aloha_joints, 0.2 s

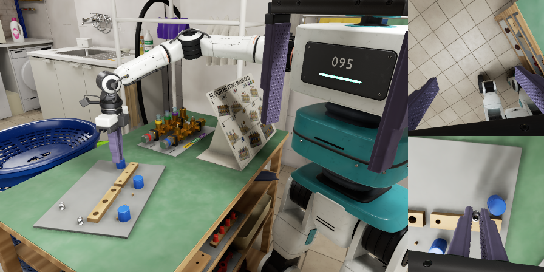R joints 97 60 -120 64 -76 70 -134, 506 -516 866, 0 0 -100, -71 -70 0, 13. L joints 116 31 -82 79 -71 115 -127, 474 183 1207, 0 0 -100, 0 -100 0, 128. Torso joints 387. Base. Camera 737 354 1328, -51 -76 -41, -83 55 1
[2.019, 0.549, -1.423, 1.371, -1.244, 2.006, -2.217, 1.00, 1.692, 1.043, -2.095, 1.120, -1.326, 1.220, -2.332, 0.10, 0.387, 0.000, 0.000, 0.000]

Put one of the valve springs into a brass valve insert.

[2.018, 0.549, -1.423, 1.371, -1.244, 2.006, -2.218, 1.00, 1.786, 1.205, -2.107, 1.294, -1.402, 1.278, -2.254, 0.07, 0.387, 0.000, 0.000, 0.000]
